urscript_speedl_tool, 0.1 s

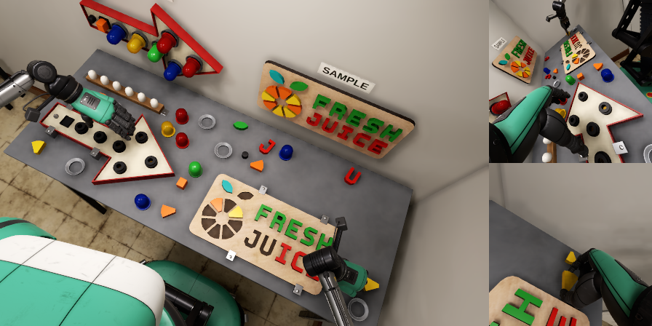R 338 907 89, 10 98 15, 91 -3 -41, 22, tips 15 21 124, 15 72 125, 6 44 65, -9 41 58, -21 40 53. L -332 813 454, 1 100 1, -96 1 27, 96, tips 15 12 123, 21 -106 124, 4 -106 125, -13 -107 122, -28 -104 102. Base. Camera 960, 6 91 41, 100 -7 0

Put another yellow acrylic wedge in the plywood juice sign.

speedl(in_tool([0.034, -0.189, -0.006, 0.24, 0.04, -1.40]), a=5) # right
rq_move(236) # right
set_thumb([0.000, 0.000, 0.000]) # right
set_index([0.000, 0.000, 0.000]) # right
set_middle([0.000, 0.000, 0.000]) # right
set_ring([-0.004, 0.008, -0.010]) # right
set_little([0.000, 0.000, 0.000]) # right
speedl(in_tool([0.000, 0.000, 0.000, 0.00, 0.00, 0.00]), a=5) # left
rq_move(0) # left
set_thumb([0.000, 0.000, 0.000]) # left
set_index([0.000, 0.000, 0.000]) # left
set_middle([0.000, 0.000, 0.000]) # left
set_ring([0.000, 0.000, 0.000]) # left
set_little([0.000, 0.000, 0.000]) # left
set_base([0.000, 0.000, 0.00])
